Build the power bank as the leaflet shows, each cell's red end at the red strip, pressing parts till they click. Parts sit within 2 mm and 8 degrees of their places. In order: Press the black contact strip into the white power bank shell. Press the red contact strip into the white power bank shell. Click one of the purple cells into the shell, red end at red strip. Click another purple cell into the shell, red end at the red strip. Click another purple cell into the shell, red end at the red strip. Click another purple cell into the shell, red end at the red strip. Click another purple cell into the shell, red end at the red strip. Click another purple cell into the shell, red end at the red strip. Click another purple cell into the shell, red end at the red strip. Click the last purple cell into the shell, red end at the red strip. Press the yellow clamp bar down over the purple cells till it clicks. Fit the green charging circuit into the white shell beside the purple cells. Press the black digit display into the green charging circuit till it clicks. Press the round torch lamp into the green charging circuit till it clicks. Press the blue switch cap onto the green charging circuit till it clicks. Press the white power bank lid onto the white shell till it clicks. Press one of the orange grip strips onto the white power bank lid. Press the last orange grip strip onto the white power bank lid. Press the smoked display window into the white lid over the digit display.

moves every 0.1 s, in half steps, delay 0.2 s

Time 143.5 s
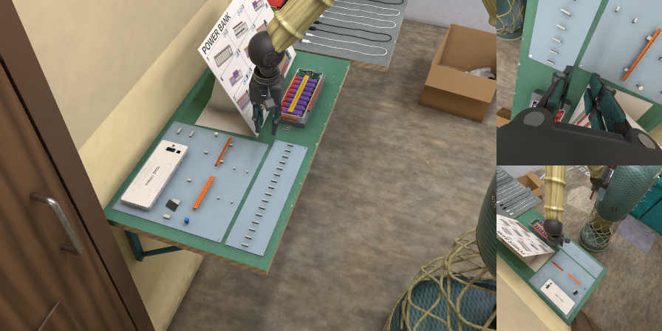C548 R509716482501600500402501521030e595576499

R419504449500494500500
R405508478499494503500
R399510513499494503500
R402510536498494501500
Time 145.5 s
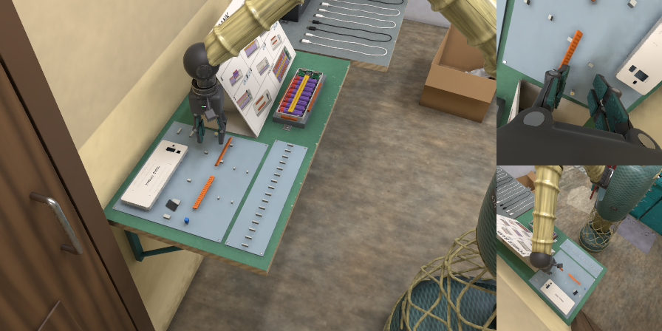C548 R472721480502600500401502511044e571597496

R590476457500506500500
R598478475500506500500
R598484507499506498500
R593486537499506498500
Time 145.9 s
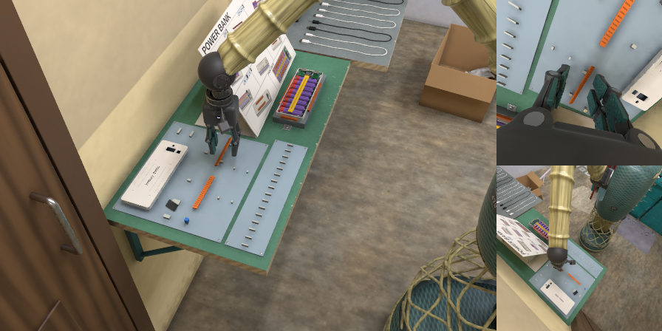C548 R485717467501600500401501515044e578587489

R575492567499506498500
R561496585499508498500
R551500594499508498500
R549500594499508498500
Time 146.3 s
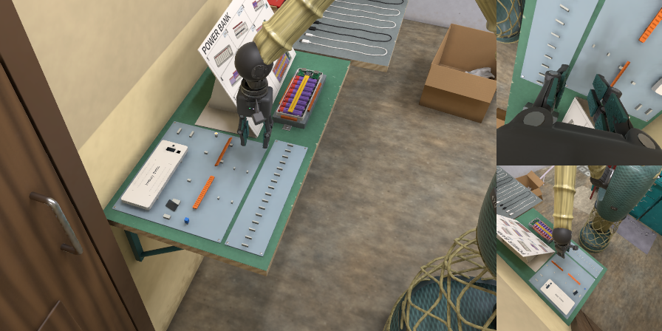C548 R504714473500600500402500519044e592577493

R549498594500508500500
R548498595502508499500
R548500595502506499500
R548500595502506499500
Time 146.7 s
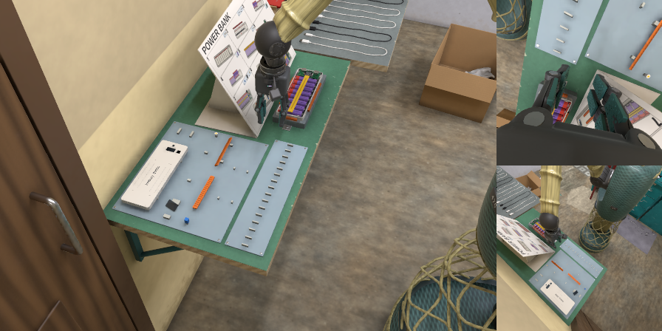C548 R514714491501600499403501524044e602574506

R549500592502508499500
R549498594502508499500
R548498595502506499500
R549500592499504498500
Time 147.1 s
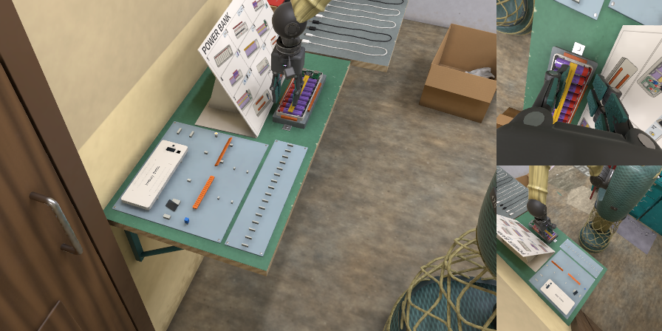C548 R526714514501600499405501530044e613573517

R545500590500504500500
R543500584502504499500
R537500569
R529500555502502499500
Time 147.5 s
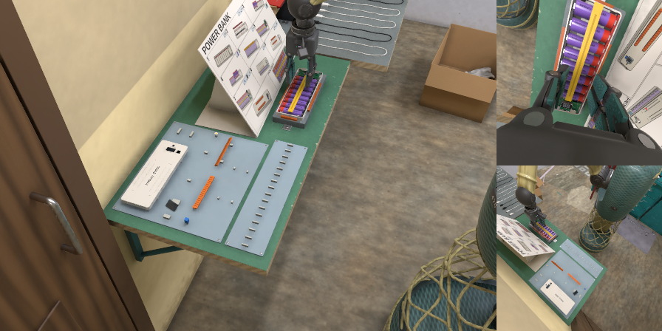C548 R537714534501600498406501534044e625574528

R520506537
R511508521
R504506509
R501500502
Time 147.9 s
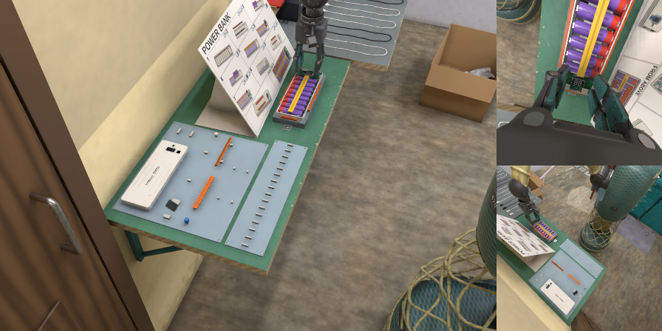C548 R544715547501600499407501535044e631576534

hold
hold
hold
hold
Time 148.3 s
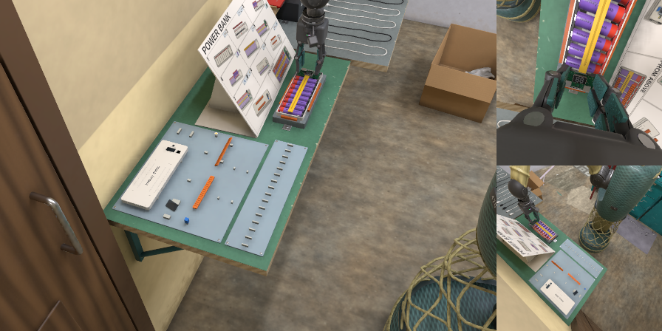C548 R544716548501600499407501536044e631576535

R503510512500500500460
R507518523500500500460
R506514519500500500460
R503504507502500499474
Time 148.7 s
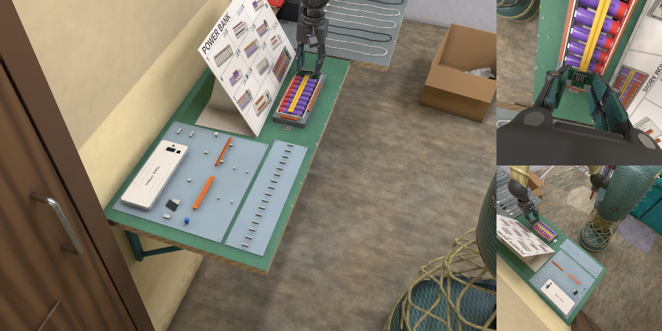C548 R545717550501600499407501536036e631577535

R501502497
R500508496
R500514500
R500516500
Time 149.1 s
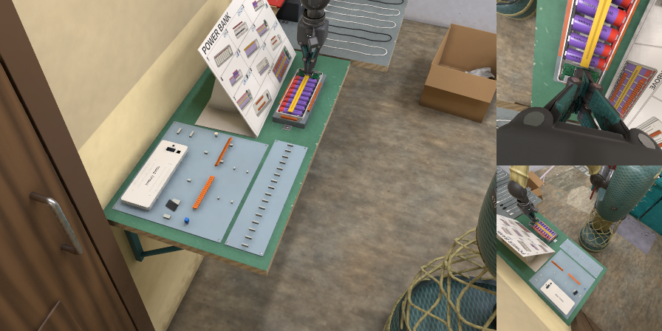C548 R545719552501600500407501536000e630578536

R500516500
R500522500
R500522500
R500522500
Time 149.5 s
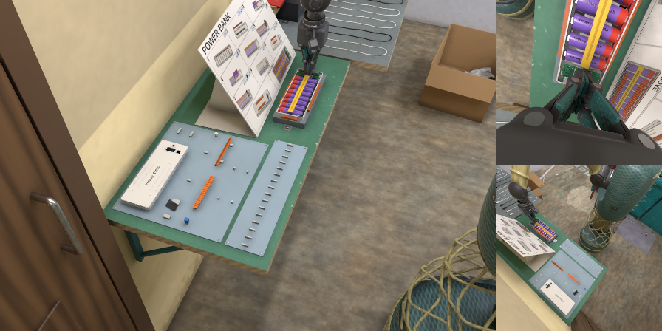C548 R545720552501600500407501536000e629578537

hold
hold
R500504500
R498486496
R490478480
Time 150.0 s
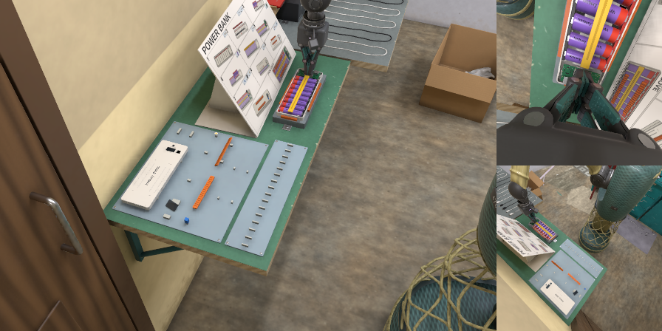C548 R545720552501600499407501536000e630579537

R481476460500500500530
R470486437500498500500
R461496421500496500500
R455500410500496500500
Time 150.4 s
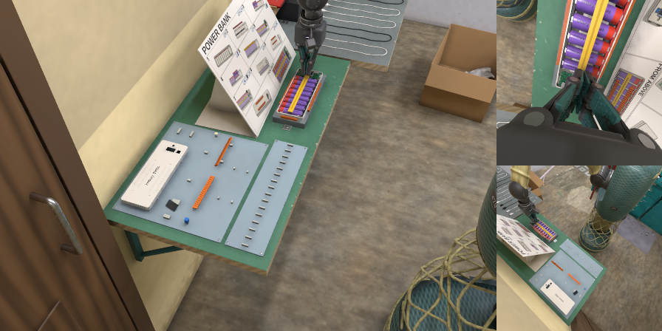C548 R542717546501600500406501535010e629577534

R452498405500496500500
R452498403498494501500e454498462
R452500403498494501500e455502464
R451500406498494501500
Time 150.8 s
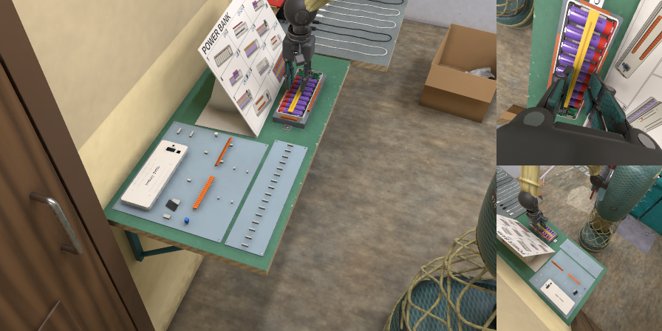C548 R532716526502600500405502532030e619574524

R450498404499494503500
R452498405499492503500
R455498406500492500500
R452500405500492500500
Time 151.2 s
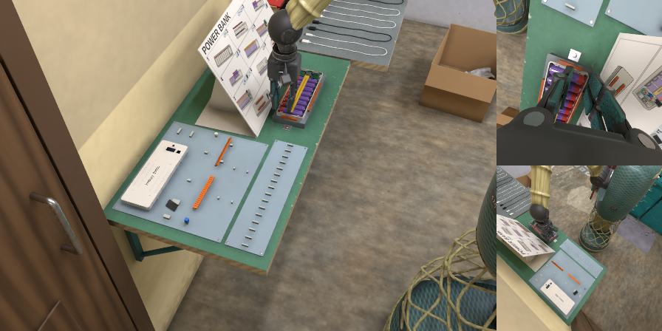C548 R521716506501600500404501528030e608574514

R450500404498492501500
R452500403498492501500
R451500408498494501500
R444502411498494501500
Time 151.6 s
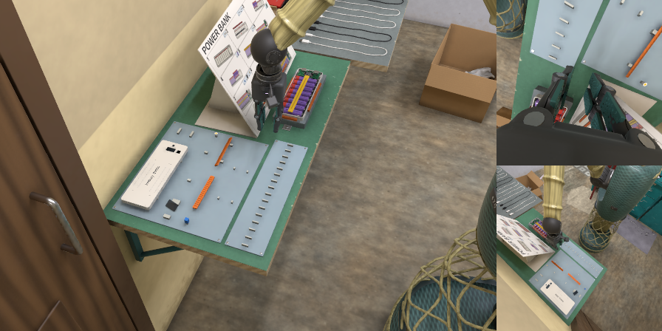C548 R512716488501600501403501522030e597576502

R436502423500492500500
R419504449499492503500
R405506478499494503500
R401510510498496501500
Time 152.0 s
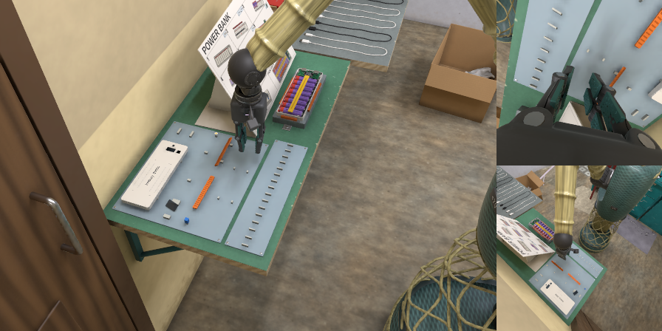C548 R499716469502600501401502517030e586580491

R404510535498496501500
R420508557501496502500
R444506568501496502500
R482504568501496502500
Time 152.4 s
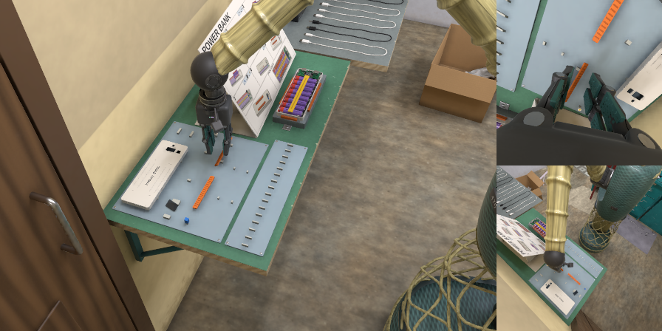C548 R476719471502600500401502513030e574592491

R511502563
R518502544
R512504525
R506506510
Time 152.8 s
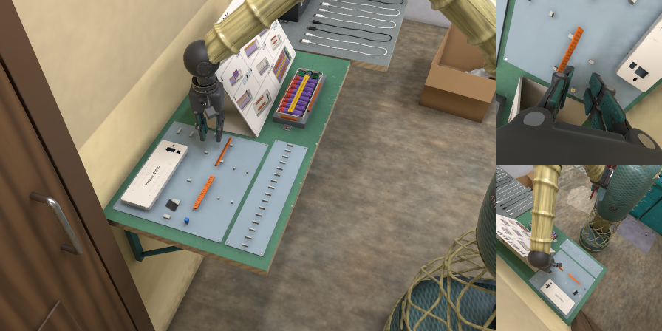C548 R473720484501600500401501511030e572597498

hold
hold
hold
R500512500500500500486
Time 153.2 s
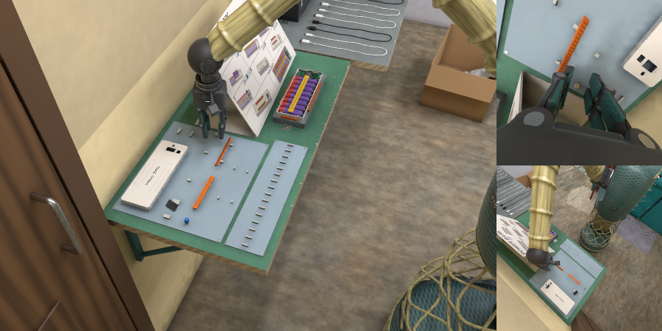C548 R474721487501600500401501511030e573597500

R500522500
R500524500
R499520498
R499512498
